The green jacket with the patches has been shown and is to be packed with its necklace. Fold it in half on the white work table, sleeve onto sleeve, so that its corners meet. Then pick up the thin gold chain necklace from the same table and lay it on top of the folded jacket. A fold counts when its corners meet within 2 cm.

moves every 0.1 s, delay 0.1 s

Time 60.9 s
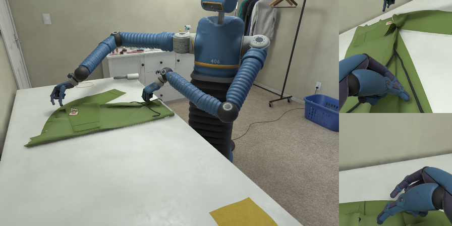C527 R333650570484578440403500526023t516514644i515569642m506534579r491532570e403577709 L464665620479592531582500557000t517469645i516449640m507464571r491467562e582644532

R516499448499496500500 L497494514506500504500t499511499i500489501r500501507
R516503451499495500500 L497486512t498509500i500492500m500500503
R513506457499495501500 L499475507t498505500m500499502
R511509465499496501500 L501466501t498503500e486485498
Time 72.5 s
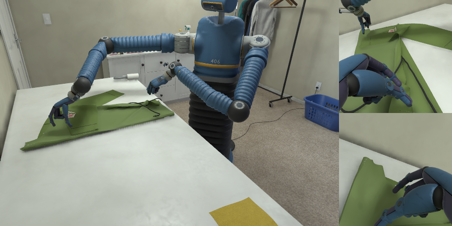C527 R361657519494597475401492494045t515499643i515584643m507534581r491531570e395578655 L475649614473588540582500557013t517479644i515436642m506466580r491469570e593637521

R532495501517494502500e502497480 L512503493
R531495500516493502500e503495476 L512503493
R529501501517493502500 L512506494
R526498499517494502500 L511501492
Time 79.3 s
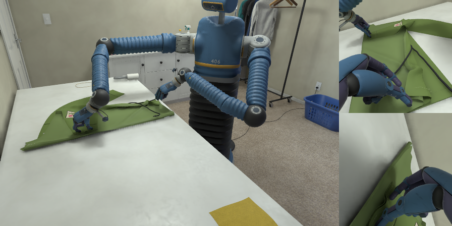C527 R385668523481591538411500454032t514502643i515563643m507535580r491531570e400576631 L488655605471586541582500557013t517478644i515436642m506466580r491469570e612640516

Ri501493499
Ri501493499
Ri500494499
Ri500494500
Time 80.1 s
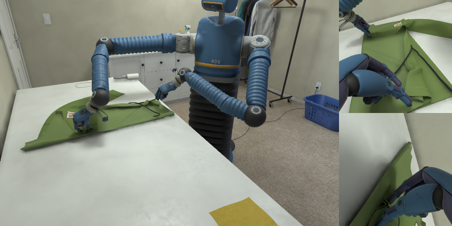C527 R385668523481591538411500454027t514501643i514552643m507535580r491531570e400576631 L488655605471586541582500557013t517478644i515436642m506466580r491469570e612640516

Ri501492499
Ri501493499
Ri501497499
Rt501518503i503483491m500500498r500501498
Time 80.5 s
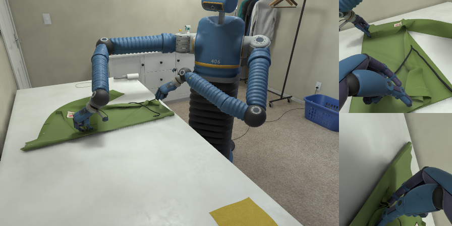C527 R385668523481591538411500454024t514501643i515546643m507535580r491531570e400576631 L488655605471586541582500557013t517478644i515436642m506466580r491469570e612640516

Rt501537503i506469481m500500496r500500496
Rt502550500i508465474m500500496r500500496
Rt504547497i507471478m500500496r500501496
Rt504545496i507471478m500500496r500501496
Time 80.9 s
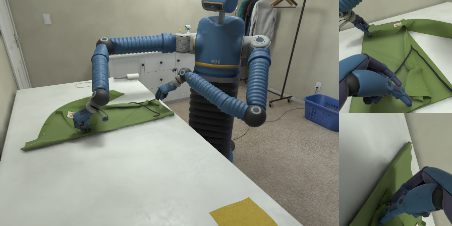C527 R385667523481591538411501454007t513513646i517534637m506537578r491531566e400576631 L488655605471586541582500557013t517478644i515436642m506466580r491469570e612640516

Rt504545496i507470478m500500496r500501496
Rt505546496i507469477m500500496r500501497
Rr500501497
Rt505546496i507469476m501500496r500501497
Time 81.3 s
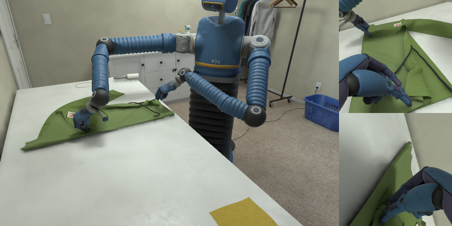C527 R385667523481591538411501454006t511515645i517535639m506538576r491533561e400576631 L488655605471586541582500557013t517478644i515436642m506466580r491469570e612640516

Ri508469475r500501498
Rm500500496r500502498
Rt506545495m500500496
hold
Rm501500497
Rm501500497
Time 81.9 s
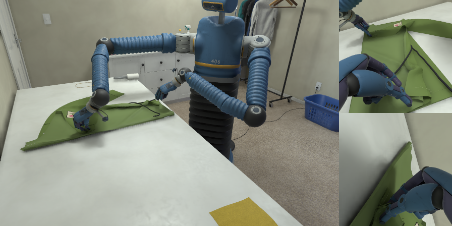C527 R385667523481591538411501454006t511516645i517535639m506540573r491535558e400576631 L488655605471586541582500557013t517478644i515436642m506466580r491469570e612640516

R500499503
R500494509498501501500m500499497
R499486518496503501500
R499476528494505501500t506545495i508468475
R499468534492506501500
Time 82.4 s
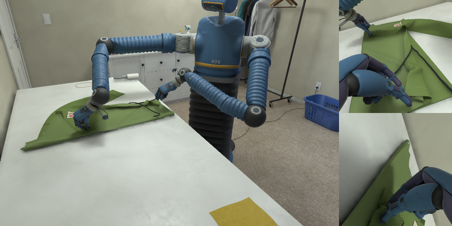C527 R385665527481591536410499456006t511517645i517535639m506540571r491535558e399576635 L488655605472586542582500557013t517478644i515436642m506466580r491469570e612640516

R498464540490507501500t506545495
R498462543490507501500t506545495e495495553
R498462544490508502500e497494556
R499463545490508501500i508467474
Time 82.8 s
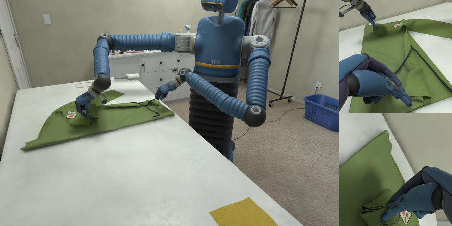C527 R383652542483595525407492465005t511518645i517536640m506540571r491535558e395574657 L488655605471586541582500557013t517478644i515436642m506466580r491469570e612640516

R499465546490508501500
R499465547489509501500
R500468548489509501500
R500470550489509501500
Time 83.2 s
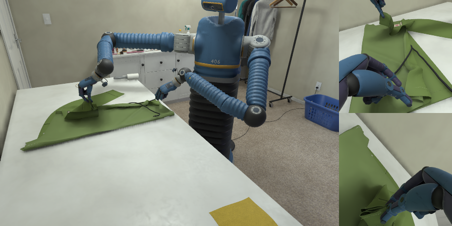C527 R382638560483598511403486478005t510518645i517536640m506540571r491535558e396574682 L488655605471586541582500557013t517478644i515436642m506466580r491469570e612640516

R501473551488509501500
R502476553488510501500
R504481555488510502500t507545495e524515562
R505485555487510502500e528518563
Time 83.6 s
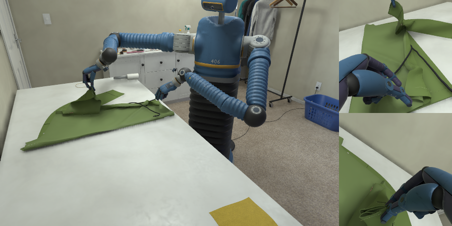C527 R382627581482598495402482494005t510518645i517536640m506540571r491535558e402578708 L488655605472586541582500557013t517478644i515436642m506466580r491469570e612640516

R506492556486510501500e534520564
R506498557486511501500e538520562
R508504557486511502500e544521563
R509511556487511501500e548523559
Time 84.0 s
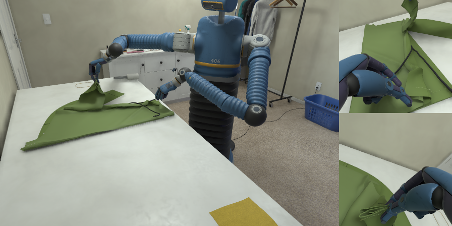C527 R383623604478595478403481513005t510518645i517536640m506541571r491535558e416586736 L488655605471586541582500557013t517478644i515436642m506466580r491469570e613640516

R510512553486510501500e553520556
R512522552487510501500e557522554
R512525550487510502500e560523549
R512528548487510502500e563522545
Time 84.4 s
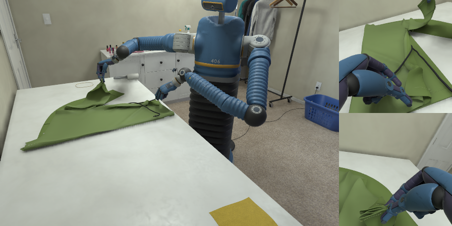C527 R387630626472589464406483531005t509518645i517536640m506541571r491535558e438596760 L488655605471586541582500557013t517478644i515436642m506466580r491469570e613640516

R512531547488509501500e565523538
R513532545488509501500e563510536
R513534543489508501500e553486531
R513535542489508501500e542468525
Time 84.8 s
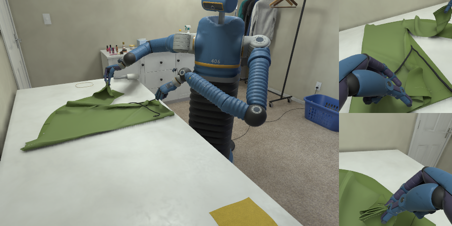C527 R391643644465581452412489546005t509519645i517536640m506541571r491535558e465603777 L488655605471586541582500557013t517478644i515436642m506466580r491469570e613640516

R512535540489508501500e533463520 Le497499501
R512533537490508501500e525467515
R510528532492506501500e516471509
R509523526493505501500e509477505
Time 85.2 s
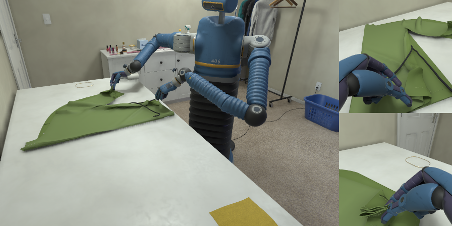C527 R395658661458572445418495557005t509519645i517536640m506541571r491535558e480590787 L488655605471586541582500557013t517478644i515436642m506466580r491469570e613640516

R507518520495504500500e509491503
R505511514497503500500e511503503
R503506508e507505502
Re501502500
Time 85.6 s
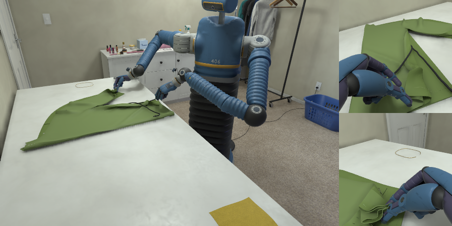C527 R397666669454567442421500562005t509519645i517536640m506541571r491535558e485585789 L488655605472586541582500557013t517478644i515436642m506466580r491469570e612640516

hold
hold
hold
hold
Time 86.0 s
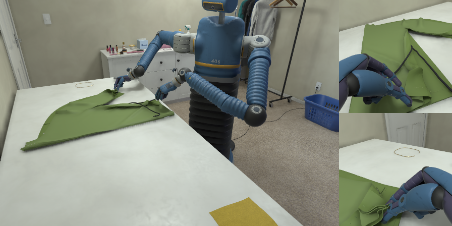C527 R397667670454567442422500562005t509519645i517536640m506541571r491535558e486585789 L488655605471586541582500557013t517478644i515436642m506466580r491469570e612640516

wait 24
Lt499503498
hold
hold
hold
hold
Rt508544495i508468474
Rt507533498i504480484m501498500r500499502
Rt507510501i500510498m501495504r500497507
Rt506493500i498532502m500494509r500496509
